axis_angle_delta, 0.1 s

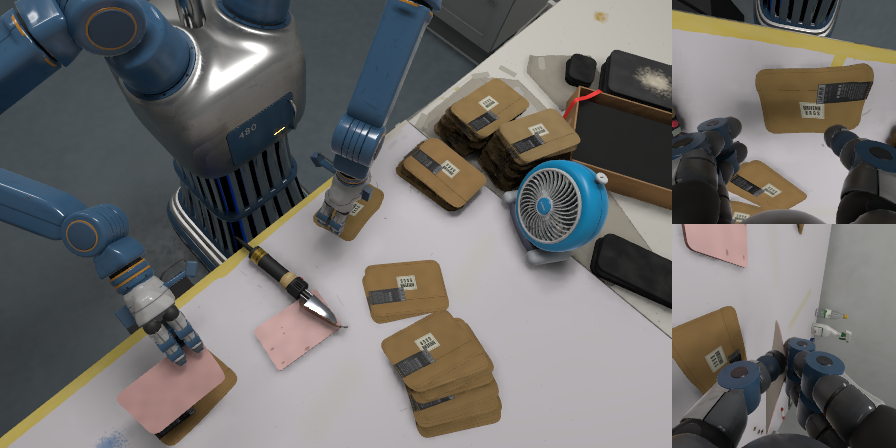R 476 -400 908, 88 -6 -47, 47 -3 88, 0, tips 0 -9 117, 15 9 120, -15 9 120. L 451 -6 843, 0 -1 -100, -21 98 -1, 76, tips 0 50 116, 15 -49 117, -15 -49 118. Camera 705 -346 1626, -27 34 -90, 69 72 6

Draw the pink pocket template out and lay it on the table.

right position: -0.1 -0.5 -2.2; rotation: 0.00 0.02 1.00 1.0; thumb: 0.0 1.1 -0.7; index: 0.0 -0.8 -0.4; middle: 0.0 -0.8 -0.4
left position: 0.0 0.0 0.0; gripper: 7.5; thumb: 0.0 0.0 0.0; index: 0.0 0.0 0.0; middle: -0.1 0.0 0.0
